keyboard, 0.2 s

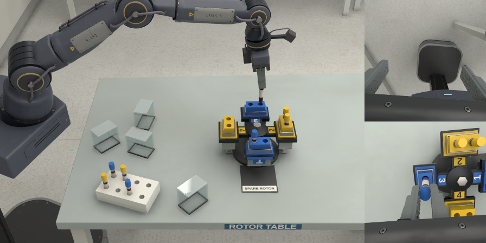R 188 817 1156, 12 99 -1, -4 -1 -100, 15. L -625 652 1615, 0 100 0, 89 0 -46, 110. Base. Camera 1015, -3 64 77, 100 5 0

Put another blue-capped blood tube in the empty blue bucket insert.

R> f14 x7
